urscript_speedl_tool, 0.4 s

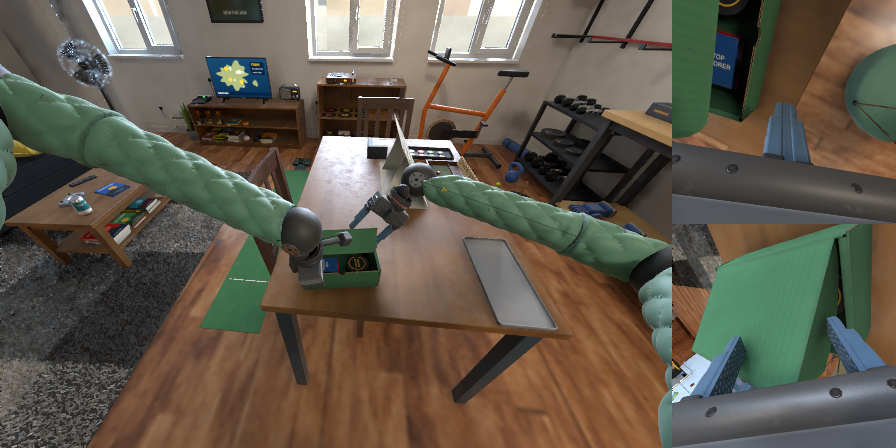R 86 493 535, -62 77 -15, 78 62 -3, 85. L -44 508 380, 12 97 21, 10 20 -98, 0. Base. Head 0 40. Camera 641, 0 65 76, 100 0 0

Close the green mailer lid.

speedl(in_tool([-0.011, 0.007, 0.010, 0.00, 0.14, -0.11]), a=5) # right
rq_move(59) # right
speedl(in_tool([0.002, 0.002, -0.001, 0.01, 0.00, 0.01]), a=5) # left
rq_move(254) # left
set_base([0.000, 0.000, 0.000])
set_head([0.00, 0.00])
